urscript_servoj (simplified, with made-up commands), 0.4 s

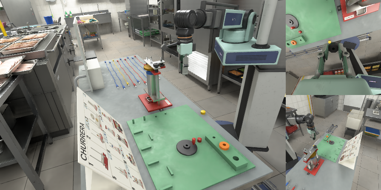R joints -55 98 52 52 0 -98 39, 371 458 244, 0 0 -100, 27 -96 0, 29. Torso joints 703. Base. Camera 372 1265 568, 22 -84 -49, -97 -20 -9
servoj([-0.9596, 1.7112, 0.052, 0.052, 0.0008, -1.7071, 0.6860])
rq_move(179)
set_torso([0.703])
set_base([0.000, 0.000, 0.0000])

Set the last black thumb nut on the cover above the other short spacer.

servoj([-0.7566, 1.7921, 0.061, 0.061, -0.0026, -1.7954, 0.4252])
rq_move(254)
